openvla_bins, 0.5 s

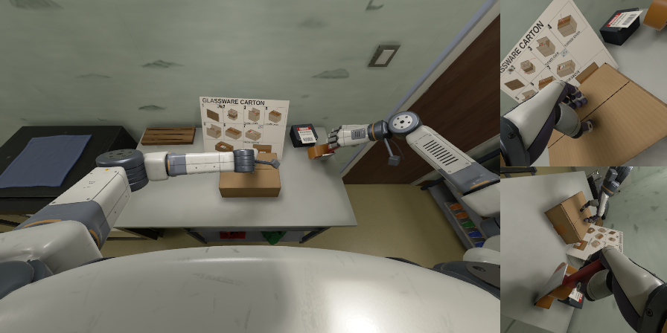R 353 -87 686, -1 8 100, -100 2 -1, 17, tips 17 34 123, 21 65 125, 4 68 125, -12 60 120, -27 64 109. L 10 0 744, 1 54 84, -13 84 -53, 36, tips 15 -23 124, 21 -73 125, 4 -74 125, -12 -76 122, -28 -78 109. Base. Head 0 57. Camera 746, 0 -54 -84

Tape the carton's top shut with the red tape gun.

126 103 128 95 128 127 3 128 129 127 128 126 128 128 127 128 128 127 128 128 127 128 128 128 128 128 128 128 107 128 128 128 128 128 128 128 128 128 128 128 128 128 128 128 128 128 128 128 128
